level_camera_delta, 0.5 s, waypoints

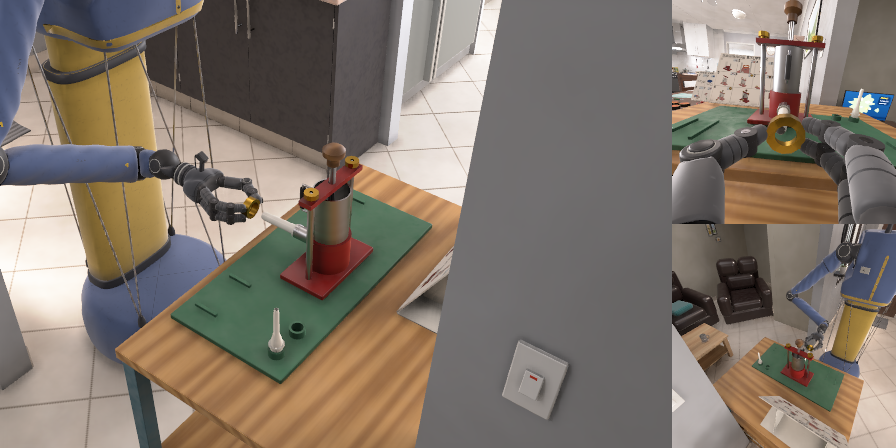R -163 1086 1401, 84 4 -54, -54 -2 -84, 41, tips 0 -32 176, 15 32 178, -15 32 178. Base. Camera 2030, 3 63 78, 100 -5 0

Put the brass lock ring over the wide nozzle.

R518516506501505495485t500518494i500484496m500485496 B500500499
